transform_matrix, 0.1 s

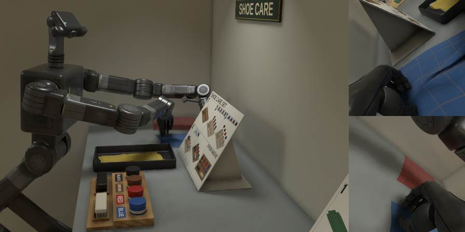R 428 285 20, -2 20 -98, -8 98 20, 20, tips 14 28 125, 21 62 125, 4 62 126, -13 63 121, -28 65 109. L 641 244 16, 1 -2 -100, -25 97 -2, 34, tips 15 -22 125, 21 -70 125, 4 -71 125, -13 -71 122, -27 -73 110. Base. Camera 634 -1601 602, -7 96 -25, 100 8 0
right matrix: -0.996 -0.085 -0.017 0.428 -0.086 0.976 0.202 0.285 -0.001 0.203 -0.979 0.020; gripper: 0.020; thumb: 0.014 0.028 0.125; index: 0.021 0.062 0.125; middle: 0.004 0.062 0.126; ring: -0.013 0.063 0.121; little: -0.028 0.065 0.109
left matrix: -0.967 -0.255 0.005 0.641 -0.255 0.967 -0.016 0.244 -0.001 -0.017 -1.000 0.016; gripper: 0.034; thumb: 0.015 -0.022 0.125; index: 0.021 -0.070 0.125; middle: 0.004 -0.071 0.125; ring: -0.013 -0.071 0.122; little: -0.027 -0.073 0.110
base: 0.000 0.000 0.000

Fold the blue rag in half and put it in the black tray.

right matrix: -0.996 -0.085 -0.018 0.424 -0.087 0.975 0.205 0.298 0.000 0.205 -0.979 0.017; gripper: 0.006; thumb: 0.015 0.032 0.124; index: 0.021 0.062 0.126; little: -0.027 0.065 0.109
left matrix: -0.967 -0.255 0.005 0.641 -0.255 0.967 -0.018 0.244 0.000 -0.019 -1.000 0.015; gripper: 0.033; thumb: 0.016 -0.022 0.125; index: 0.021 -0.071 0.125; ring: -0.013 -0.071 0.121; little: -0.027 -0.074 0.110
